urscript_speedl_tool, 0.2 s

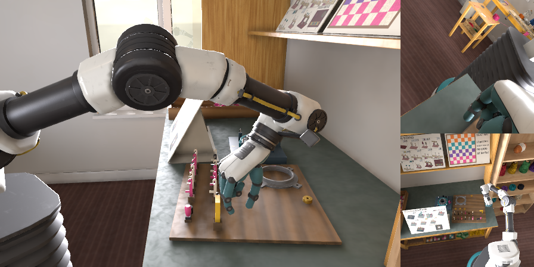R 80 357 527, 0 100 1, -91 0 -42, 17, tips 15 25 124, 15 69 125, 7 43 74, -10 40 66, -21 39 59. Base. Camera 477, -1 34 94, 100 2 0

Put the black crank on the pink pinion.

speedl(in_tool([0.037, 0.071, -0.003, -0.01, 0.00, -1.21]), a=5)
rq_move(211)
set_thumb([0.000, 0.000, 0.000])
set_index([0.000, 0.000, 0.000])
set_middle([0.000, 0.000, 0.000])
set_ring([0.000, 0.000, 0.000])
set_little([0.000, 0.000, 0.000])
set_base([0.000, 0.000, 0.00])
